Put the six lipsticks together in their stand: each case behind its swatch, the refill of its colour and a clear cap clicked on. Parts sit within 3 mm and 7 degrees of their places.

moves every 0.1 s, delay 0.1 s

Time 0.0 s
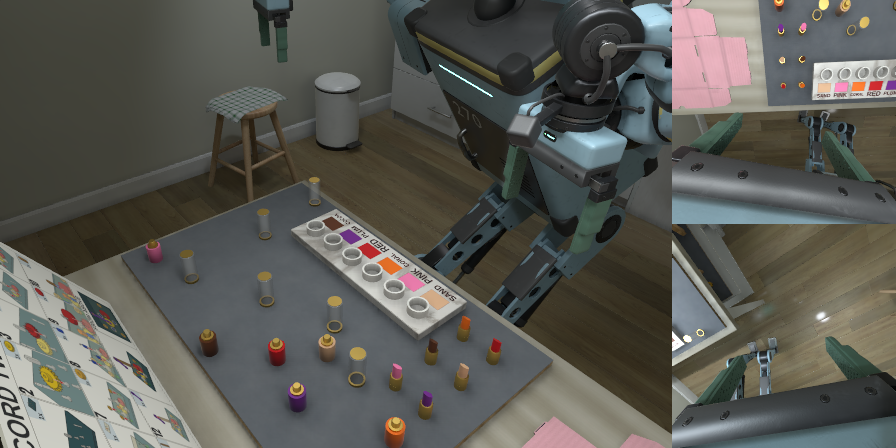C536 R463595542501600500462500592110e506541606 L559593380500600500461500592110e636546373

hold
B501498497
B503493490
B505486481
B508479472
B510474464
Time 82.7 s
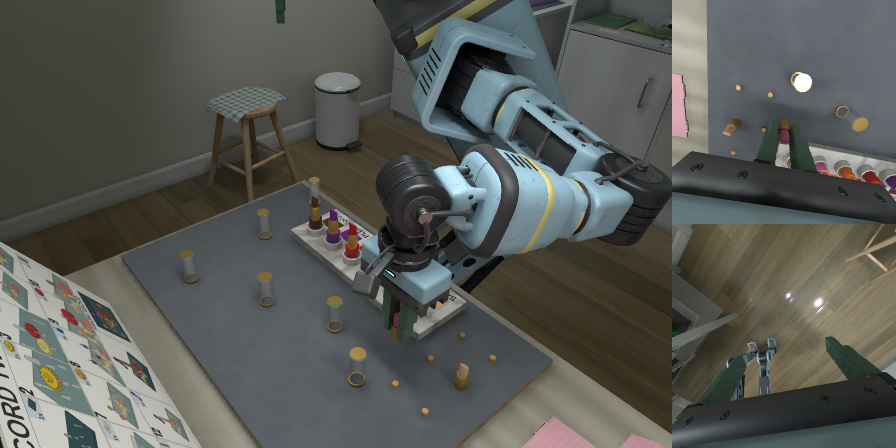C536 R462595616501600500495500600110e524542662 L518633376500600499438500578016e591595395

L503490545e508498503
L503493546
L503496545
L502499538
L502503528
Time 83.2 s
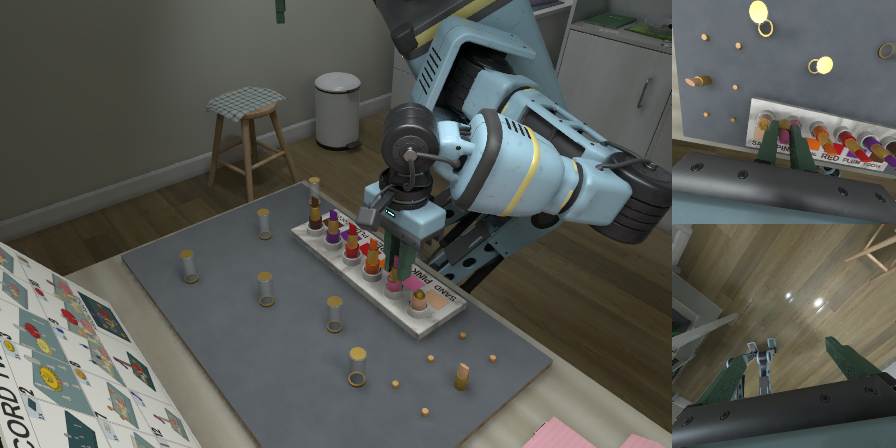C536 R462595616501600500495500600110e524542662 L520629401500600499438500578016e594595396

L501503515
hold
L500501501
hold
hold
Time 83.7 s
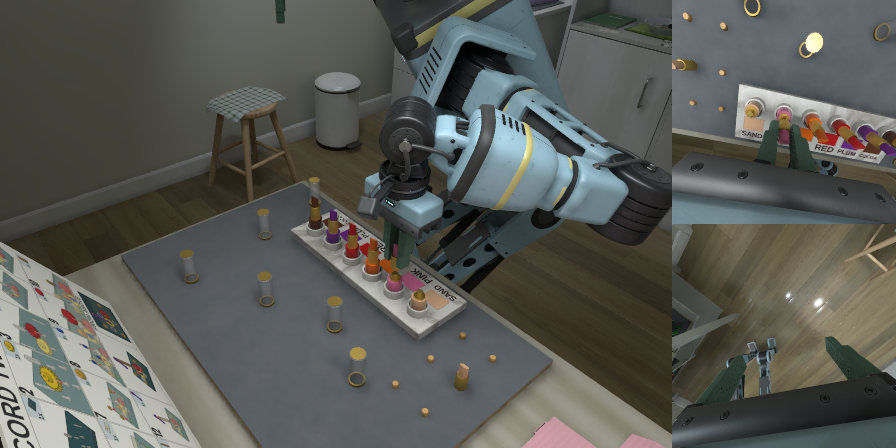C536 R462595616500600500495500600110e524542662 L521630405500600500438500578016e594596396

L500503500
L500507500
L500510500
L500511500
L500511500
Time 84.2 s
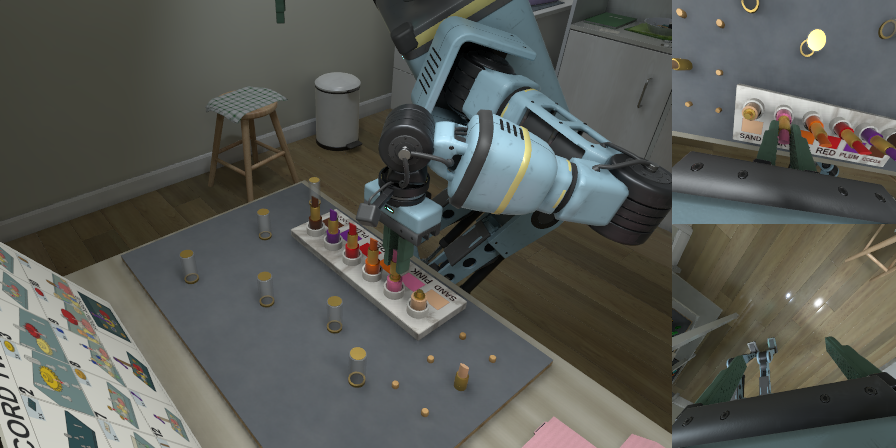C536 R462595616500600500495500600110e524542662 L521634405500600500438500578016e595596397

L500511500
L500511500
L500514500
L500514500
L500512500
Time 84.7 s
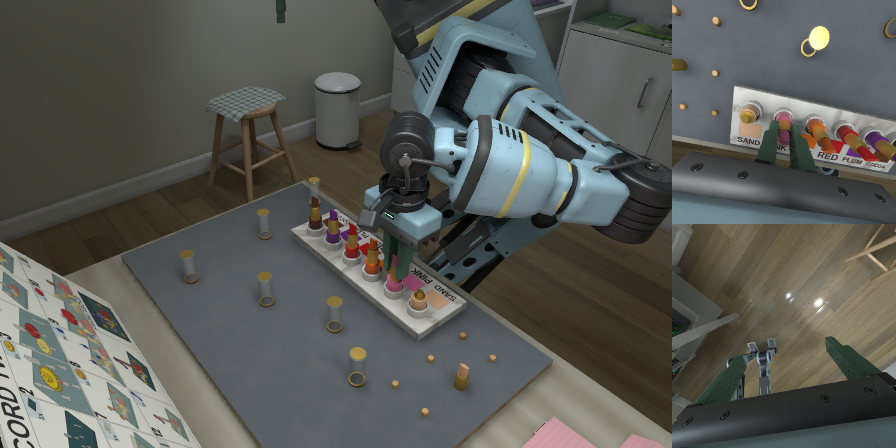C536 R462595617500600500495500600110e524541662 L521635405499600499438500578016e596596397

L500503500
L500495500
L500493500
hold
hold
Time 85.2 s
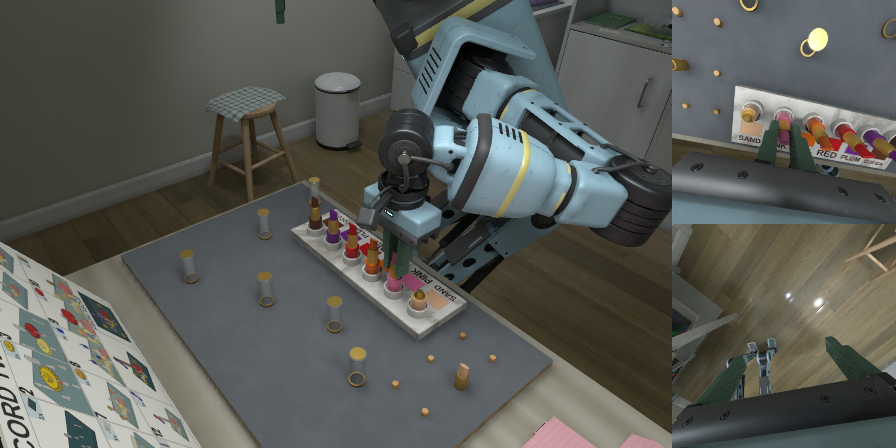C536 R462595616501600500495500600110e524542662 L521634405500600500438500578016e595597397

hold
L500504500
L500508500500500500515
L500507500
hold
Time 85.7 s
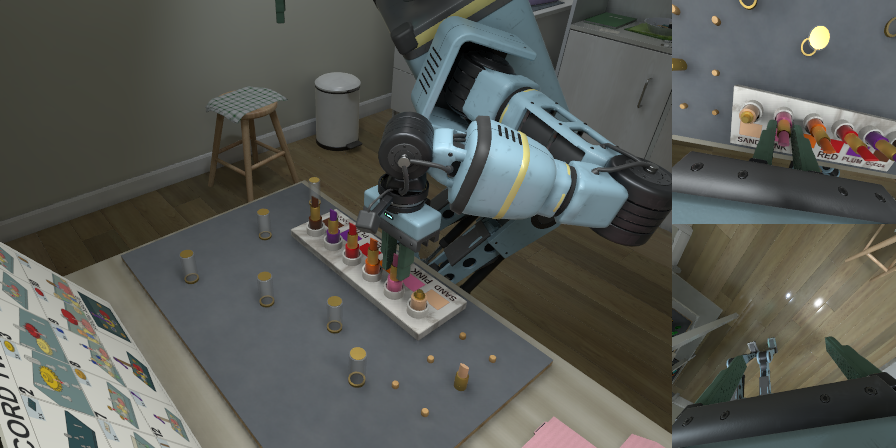C536 R462595616500600500495500600110e524542662 L521636405500600500438500578031e595597397

hold
L500497500
L500487500e498496499
Re500501500 L500474499e495495498
L501462497e492490495
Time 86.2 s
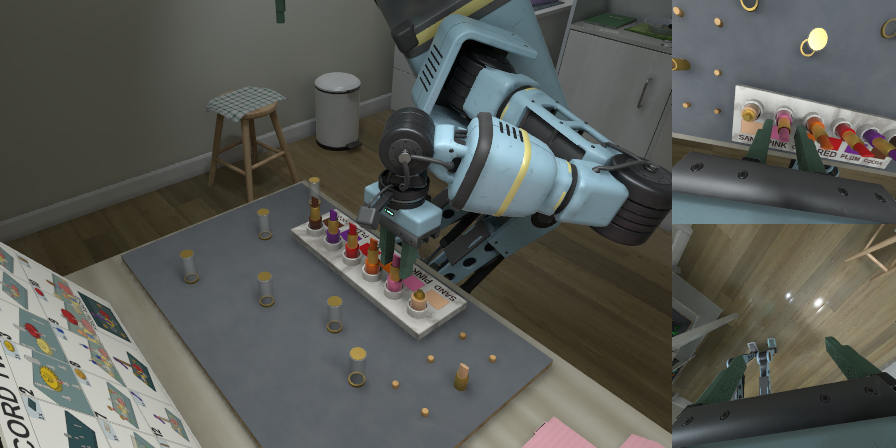C536 R462595616500600500495500600110e524541662 L521632405500600500438500578031e595596397

L504457492e494488495
L510467479e503490500
L517485465e514493505
L521502458e521496510
L521514457e520499510
